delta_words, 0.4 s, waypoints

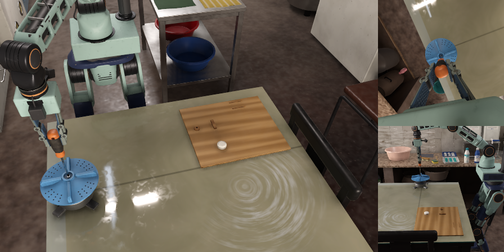R -362 723 666, 0 100 6, 99 -1 17, 31. Base. Camera 1009, 1 71 71, 100 -2 0

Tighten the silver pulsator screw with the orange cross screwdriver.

R left 1 up 6 away 1 ccw 14 close 31 B500500500
